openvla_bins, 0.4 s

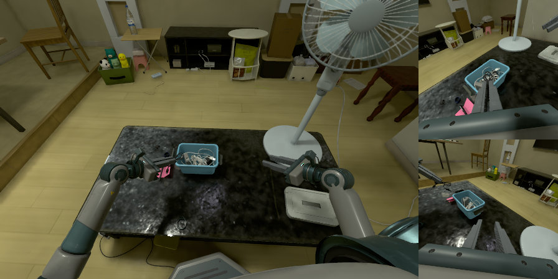R 260 92 760, -53 -13 84, 78 -47 42, 36. L -173 95 800, 55 -7 83, 74 51 -45, 6. Base. Head -14 49. Camera 908, 0 -66 -75

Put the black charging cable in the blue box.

128 128 128 128 128 128 72 163 76 153 127 114 112 0 128 128 128 128 128
